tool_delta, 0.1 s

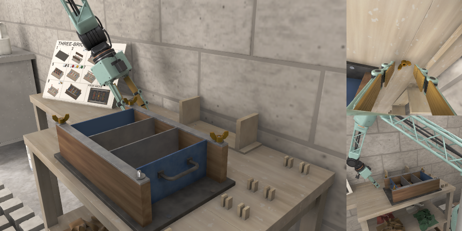R -137 410 1111, 49 86 -16, 54 -16 83, 62. Base. Camera 448, -1 35 94, 100 2 0

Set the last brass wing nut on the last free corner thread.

R500501501511524526500 B500500500
